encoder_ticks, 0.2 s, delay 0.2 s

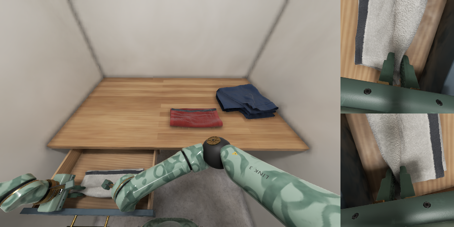R joints 66 -14 -112 89 68 -84 50, 271 168 722, 17 21 -96, 99 -1 17, 11. L joints -20 94 -29 121 -133 29 129, 269 395 730, 17 -21 -96, -99 1 -17, 12. Torso joints 289. Base. Head 0 46. Camera 166 0 1326, 70 0 -72, 0 -100 0
2804,1894,771,3066,2816,1088,2621,11,1815,3118,1716,3428,535,2374,3517,12,289,0,0,2048,2048,2569

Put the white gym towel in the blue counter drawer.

2808,1895,773,3080,2822,1077,2632,36,1816,3127,1708,3433,529,2365,3532,36,289,0,0,2048,2048,2569
